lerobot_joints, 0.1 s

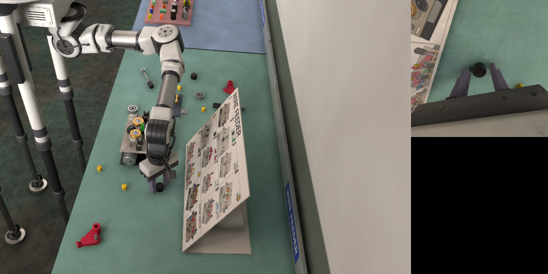R joints 7 102 103 90 78 77 -48, 599 -433 21, 1 -1 -100, -71 -70 0, 41. Torso joints 571. Base. Camera 712 -1241 1016, 1 72 -69, 100 4 7
{"j1.pos": 6.9, "j2.pos": 101.6, "j3.pos": 102.8, "j4.pos": 89.7, "j5.pos": 78.4, "j6.pos": 76.9, "j7.pos": -48.5, "grip.pos": 37, "t1.pos": 570.5, "forward.pos": 0.0, "left.pos": 0.0, "turn_left.pos": 0.0}

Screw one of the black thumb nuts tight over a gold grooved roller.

{"j1.pos": 6.9, "j2.pos": 101.6, "j3.pos": 102.8, "j4.pos": 89.7, "j5.pos": 78.4, "j6.pos": 77.0, "j7.pos": -48.5, "grip.pos": 20, "t1.pos": 570.5, "forward.pos": 0.0, "left.pos": -0.1, "turn_left.pos": 0.0}
